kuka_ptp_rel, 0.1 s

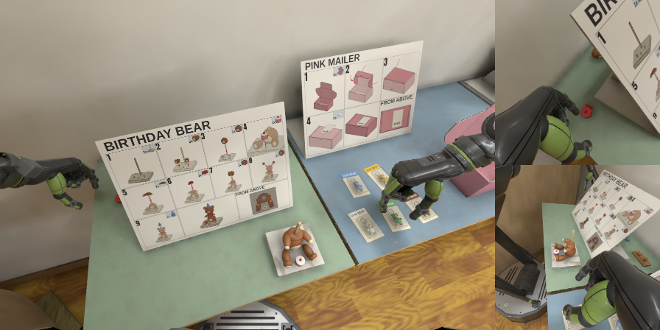R joints 28 74 -33 100 119 -86 -51, 320 -323 164, -41 10 -91, 26 97 0, 28, tips 15 17 125, 15 77 125, 7 43 74, -10 41 66, -21 39 59. L joints 59 92 -78 113 88 -42 15, 380 387 129, -18 -17 -97, -97 16 16, 29, tips 15 -16 124, 15 -77 125, 6 -44 74, -10 -40 66, -21 -39 60. Torso joints 467. Base. Head 0 53. Camera 95 0 628, 60 0 -80, 0 -100 0

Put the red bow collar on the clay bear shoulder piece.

R: GRIP(28.0)
L: PTP_REL {A1 -1.58, A2 -2.71, A3 -0.97, A4 -2.94, A5 -2.76, A6 4.50, A7 0.85}
L: GRIP(29.0)
